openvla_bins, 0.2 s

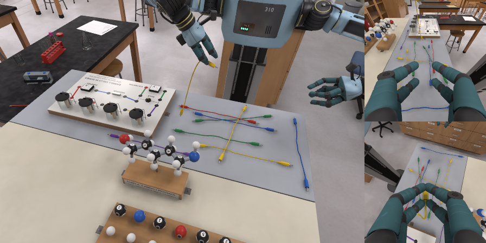R 94 -221 775, 58 56 59, 5 70 -71, 0, tips 19 -5 130, 19 6 130, -19 9 132, -19 -8 132. L 464 -96 800, -85 15 51, 29 -67 68, 23, tips 19 20 131, 19 -20 131, -19 -20 131, -19 20 131. Base. Camera 1585, 2 -71 -70

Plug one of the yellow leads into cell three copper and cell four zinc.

130 126 128 128 128 128 0 128 128 128 128 128 128 128 128 128 128 128 128 130 127 129 128 128 128 54 128 128 128 128 128 128 128 128 128 128 128 128 128 128 128
